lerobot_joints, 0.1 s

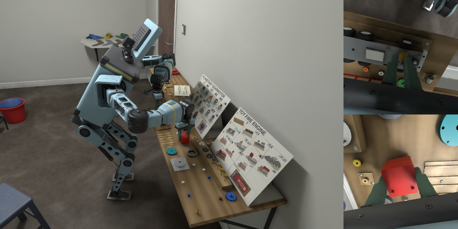R joints 119 63 -92 106 -92 87 -73, 498 -352 38, 0 0 -100, -90 -43 0, 49. L joints 131 1 -94 113 96 -84 125, 329 -66 80, 2 1 -100, -25 97 0, 13. Torso joints 341. Base. Camera 375 -1481 871, 3 86 -51, 100 -2 4
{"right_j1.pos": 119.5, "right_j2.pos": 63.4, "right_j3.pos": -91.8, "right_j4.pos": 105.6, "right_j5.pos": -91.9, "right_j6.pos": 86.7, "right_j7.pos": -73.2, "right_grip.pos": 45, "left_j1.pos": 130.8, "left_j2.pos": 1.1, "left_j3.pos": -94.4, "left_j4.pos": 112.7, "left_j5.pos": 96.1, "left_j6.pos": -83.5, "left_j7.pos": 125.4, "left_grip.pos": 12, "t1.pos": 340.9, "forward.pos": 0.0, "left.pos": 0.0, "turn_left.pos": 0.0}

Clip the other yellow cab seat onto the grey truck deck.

{"right_j1.pos": 121.6, "right_j2.pos": 63.4, "right_j3.pos": -90.1, "right_j4.pos": 105.7, "right_j5.pos": -90.0, "right_j6.pos": 90.0, "right_j7.pos": -73.1, "right_grip.pos": 36, "left_j1.pos": 132.0, "left_j2.pos": 5.3, "left_j3.pos": -92.5, "left_j4.pos": 115.9, "left_j5.pos": 97.8, "left_j6.pos": -85.0, "left_j7.pos": 124.5, "left_grip.pos": 12, "t1.pos": 341.0, "forward.pos": 0.0, "left.pos": 0.0, "turn_left.pos": 0.0}
